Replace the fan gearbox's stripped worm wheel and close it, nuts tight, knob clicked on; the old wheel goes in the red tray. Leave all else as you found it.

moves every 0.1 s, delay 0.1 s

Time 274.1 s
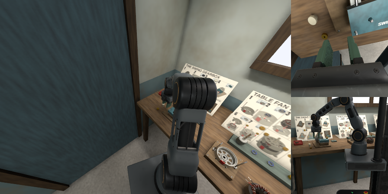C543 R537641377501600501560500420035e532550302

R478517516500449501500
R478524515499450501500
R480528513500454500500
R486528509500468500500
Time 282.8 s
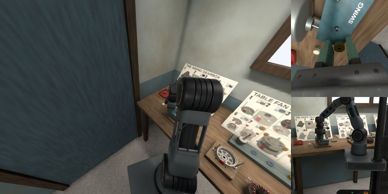C543 R545647368501600501482501402029e534549299

R501499500499444500500
R501499500499444500500
R500500500500443500500
R499500500500443500500
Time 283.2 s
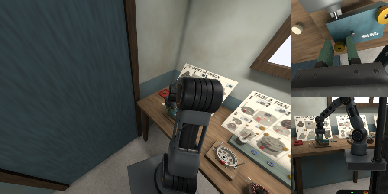C543 R545647368501600501560500420029e534549299

R500500500500443500500
R500500500500444500500
R500500500499444500500
R500499500499443500500
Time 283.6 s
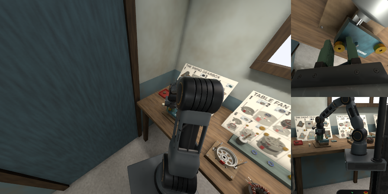C543 R545647368500600501600500491029e534549299

R500500500500443500500
R500500500500444500500
R500500500500444500500
R500500500500443500500
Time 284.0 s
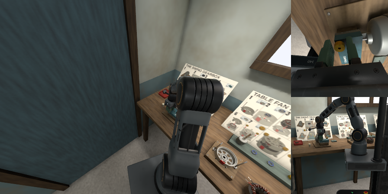C543 R545647368500600501574499568029e534549299

R500500500500443500500
R500499500500444500500
R500499500500444500500
R500500500500444500500
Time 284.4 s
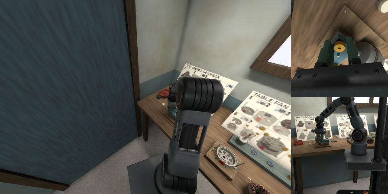C543 R545646368500600501499499600029e534549299

R500500500500443500500
R500500500500443500500
R500500500500447500500
R500500500500467500500
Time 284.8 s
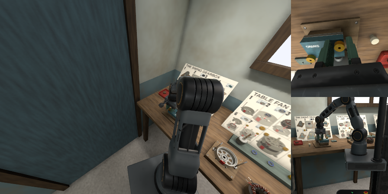C543 R545646368500600500426500567029e534549299

R500500500500488500500
R500500500500498500500
R500500500500500500471
hold
hold
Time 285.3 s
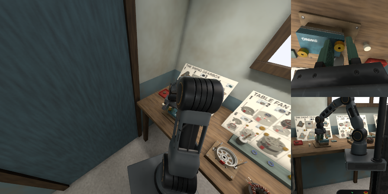C543 R545647368500600500414500551029e534549299

hold
hold
hold
hold
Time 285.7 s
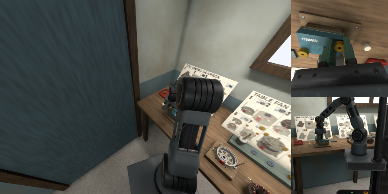C543 R545646368500600500414500551020e534549299

hold
R500500500500523500500
R500500500500546500500
R500500500500556500500
R500500500500556500500
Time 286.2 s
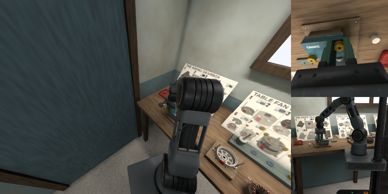C543 R545647368500600500443500582020e534549299

R500500500500557500500
R500500500500557500500
R500500500500556500500
R500500500500556500500
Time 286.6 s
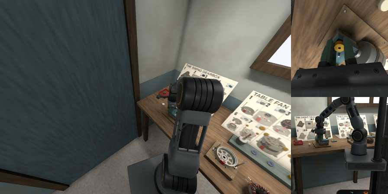C543 R545647368500600500523500597020e534549299

R500500500500557500500
R500500500500557500500
R500500500500556500500
R500500500500557500500
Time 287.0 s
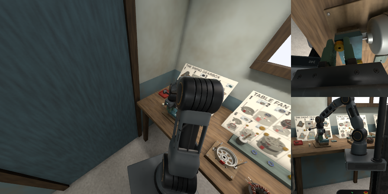C543 R545647368500600500587500549020e534549299

R500500500500557500500
R500500500500556500500
R500500500500556500500
R500500500500557500500
